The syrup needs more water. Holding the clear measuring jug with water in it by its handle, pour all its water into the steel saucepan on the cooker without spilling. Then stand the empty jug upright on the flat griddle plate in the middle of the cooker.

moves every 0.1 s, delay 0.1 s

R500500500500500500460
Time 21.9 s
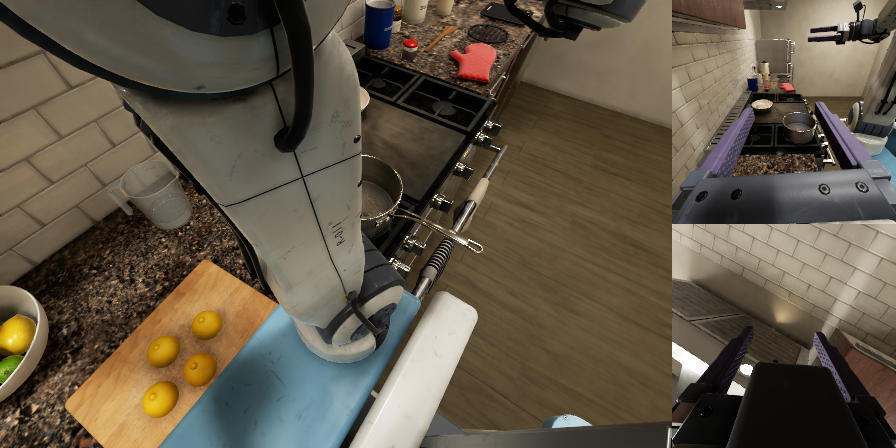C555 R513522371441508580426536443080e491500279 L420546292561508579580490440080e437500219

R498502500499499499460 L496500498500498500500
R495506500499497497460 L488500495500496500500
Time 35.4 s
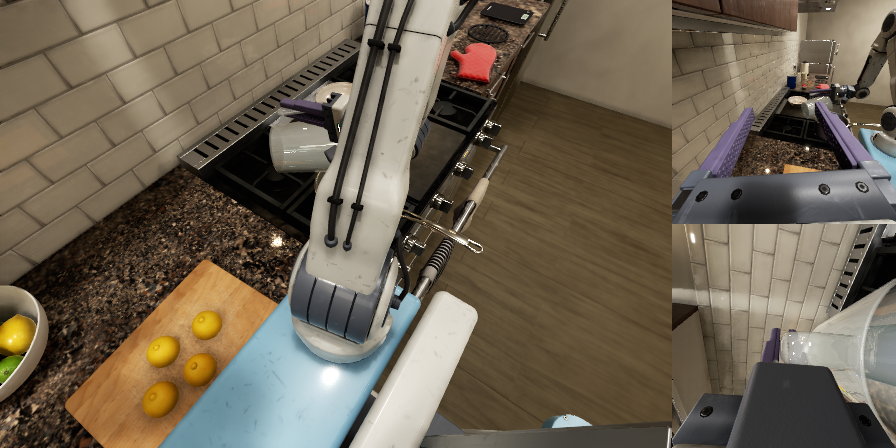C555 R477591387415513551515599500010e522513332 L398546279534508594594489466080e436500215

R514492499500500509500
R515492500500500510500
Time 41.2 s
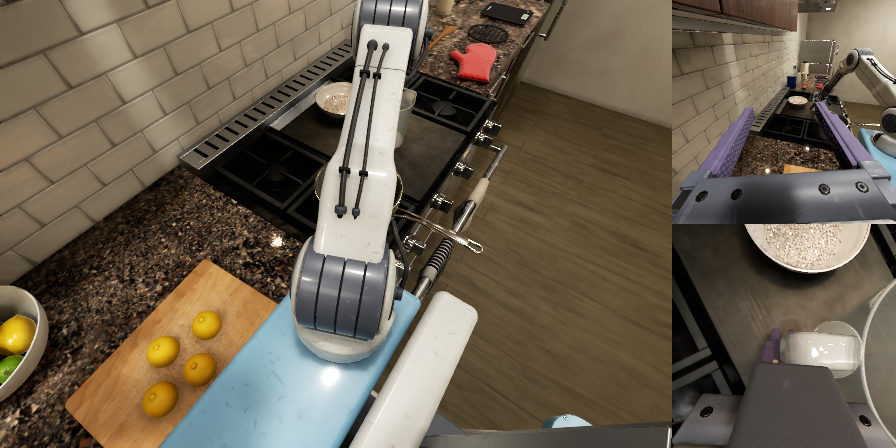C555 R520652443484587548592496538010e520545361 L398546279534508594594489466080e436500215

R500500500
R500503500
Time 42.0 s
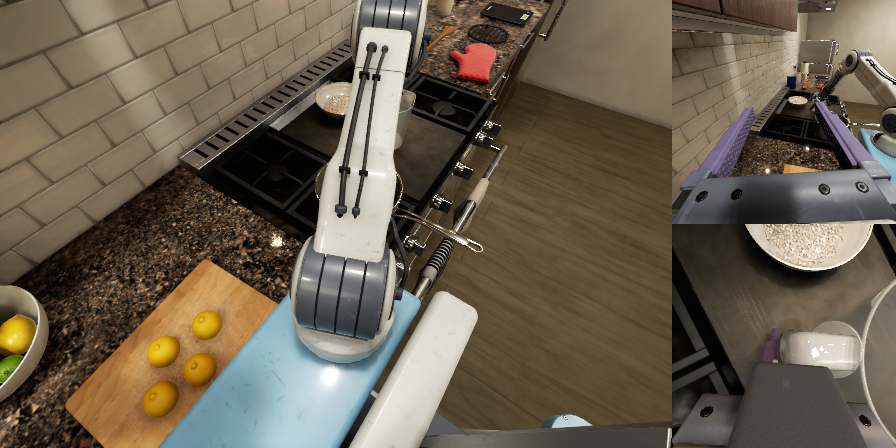C555 R521654443485586548592495538010e520547362 L398546279534508594594490466080e436500215

hold
hold
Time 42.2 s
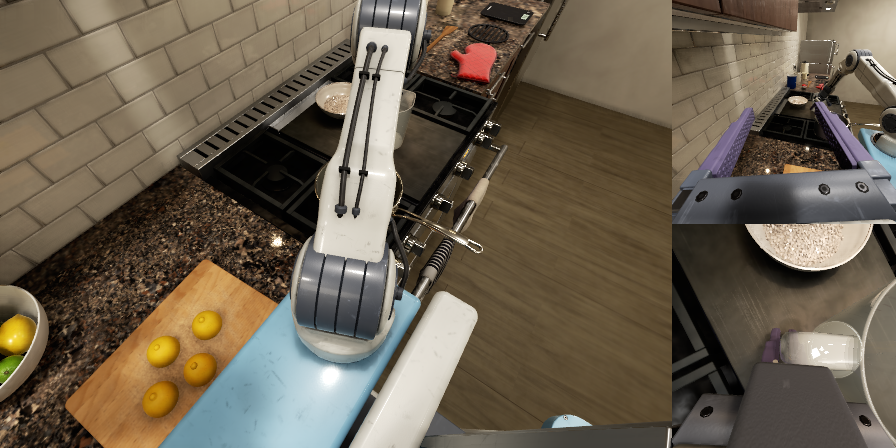C555 R521654443485587548592495538010e520547362 L398546280534508594594489466080e436500215

hold
hold
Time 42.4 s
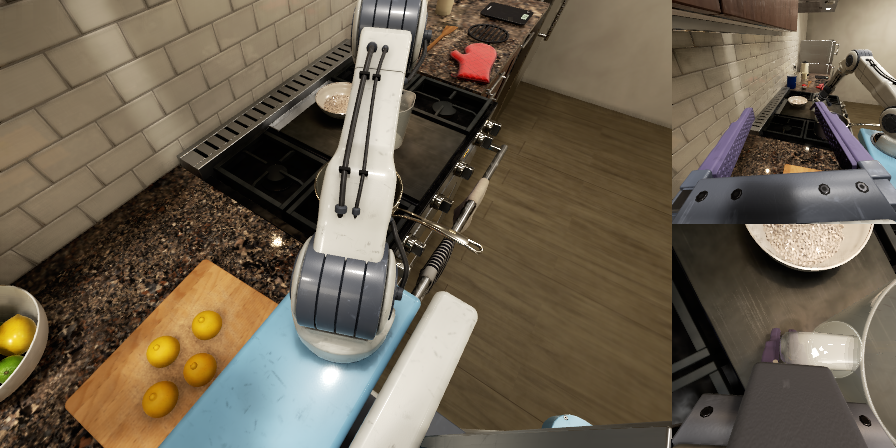C555 R520654443484587548592496538010e520547362 L398546279534508594594489466080e436500215

R500500500500500500531
hold
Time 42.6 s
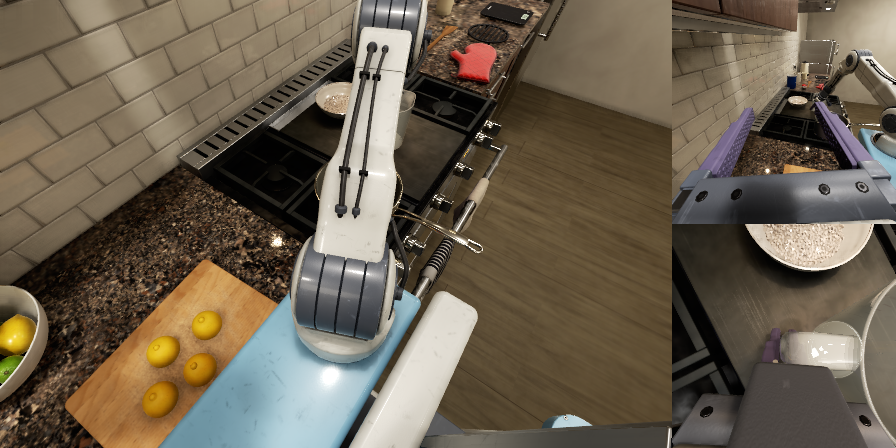C555 R520654443484587547592496538010e520547362 L398546279534508594594489466080e436500215

hold
hold
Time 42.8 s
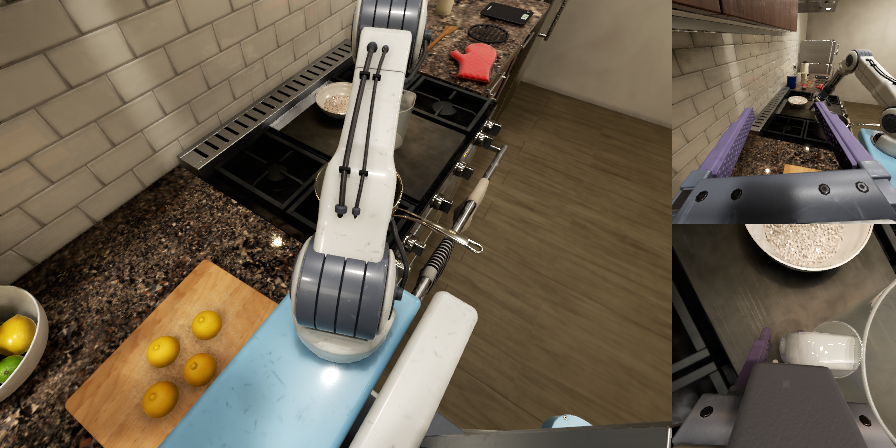C555 R520654443484587547592496538041e520547362 L398546279534508594594490466080e436500215

R501499499
R502494496
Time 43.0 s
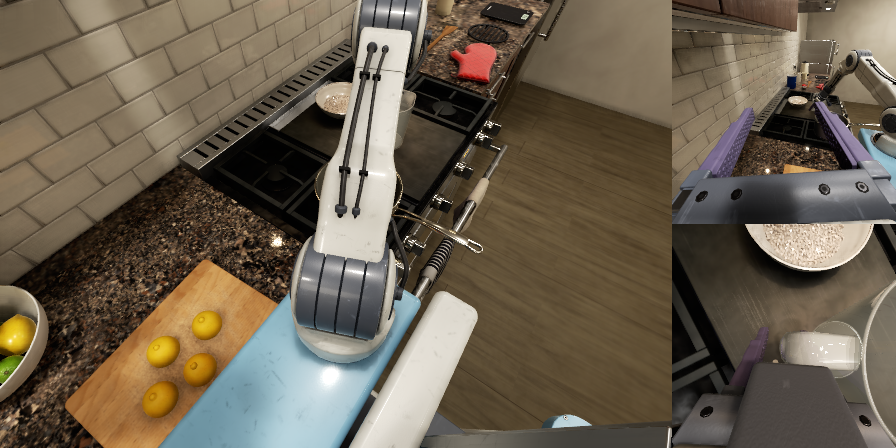C555 R520654443484587547592496538041e520547362 L398546279534508594594490466080e436500215

R503486492
R505475486
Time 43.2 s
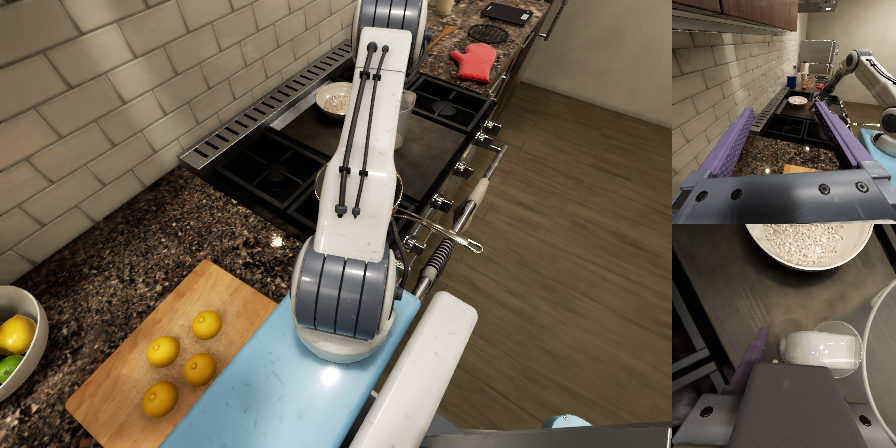C555 R521653442484587548592496538041e520545361 L398546279534508594594489466080e436500215

R506465481
R508454475
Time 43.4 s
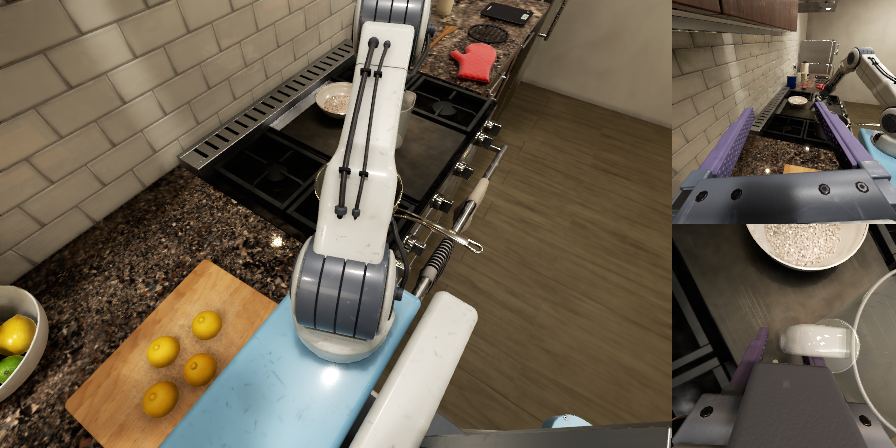C555 R521649440485587548592496538041e520540358 L398546279534508594594489466080e436500215

R509447471500500500500
R510443468
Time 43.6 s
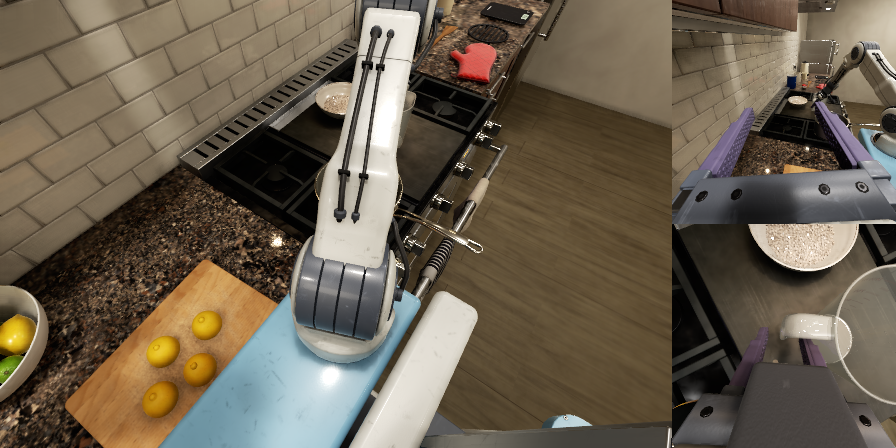C555 R523642436485586548592495538041e520533354 L398546279534508594594489466080e436500215

R510443468
R510447470
